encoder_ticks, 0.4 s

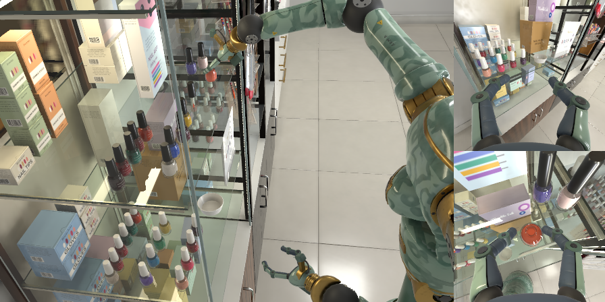R joints -42 125 26 76 -83 35 -57, 521 -428 1340, 69 -20 -70, -28 -96 0, 29, tips 0 -20 96, 0 20 97. L joints -16 15 -29 116 -143 15 -122, 316 -17 1104, 76 -63 -14, -64 -77 0, 46, tips 0 28 96, 0 -28 97. Torso joints 631. Camera 271 554 1855, 18 -76 -62, -98 -17 -7
1571,3474,2346,2911,1103,2445,1403,29,0,-20,96,0,20,97,1862,2217,1723,3371,417,2215,654,46,0,28,96,0,-28,97,631

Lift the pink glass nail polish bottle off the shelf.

1583,3469,2343,2916,1103,2452,1399,29,0,-20,96,0,20,97,1863,2217,1723,3371,417,2215,655,46,0,28,97,0,-29,97,631
